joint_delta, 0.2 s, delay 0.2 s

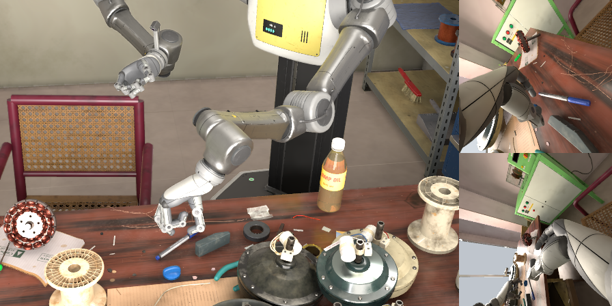R joints 44 73 -81 135 -32 -67 -141, 584 -197 191, 73 68 8, 65 -65 -40, 12, tips 16 30 122, 18 71 123, 7 47 80, -11 43 71. L joints 63 10 -6 51 31 -73 -41, 869 150 60, 19 18 -97, -60 80 3, 13, tips 16 -30 122, 18 -72 124, 7 -47 80, -11 -43 71. Torso joints 613. Camera 1780 802 1018, -72 -42 -55, -53 85 4

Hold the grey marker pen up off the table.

R499498499500498498499501t500500500i500500500m500500500r500500500 L537479599409561505253501t500500500i500500500m500500500r500500500 T501
